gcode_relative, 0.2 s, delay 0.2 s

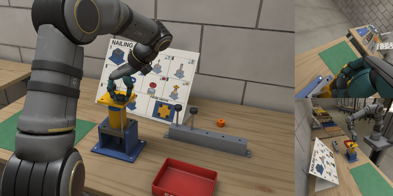R 463 77 223, 1 -1 -100, -14 99 -1, 20, tips 13 23 105, 20 56 105, 5 55 106. Base. Camera -174 -268 605, 82 33 -47, 38 -92 0

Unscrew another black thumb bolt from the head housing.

G91 G1 X0.4 Y0.0 Z-0.1 A0.2 B-0.1 C17.7 S5.3
